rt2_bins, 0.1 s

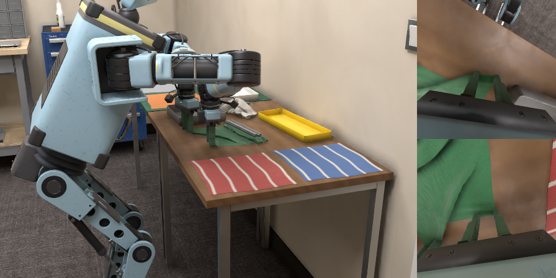R 376 -72 798, 0 0 -100, -10 -100 0, 32. L 336 96 797, 0 0 -100, -23 97 0, 32. Base. Camera -106 -1612 1381, 28 90 -34, 95 -30 -1

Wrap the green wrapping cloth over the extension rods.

0 128 128 128 128 128 128 182 128 128 128 128 128 128 182 128 128 128
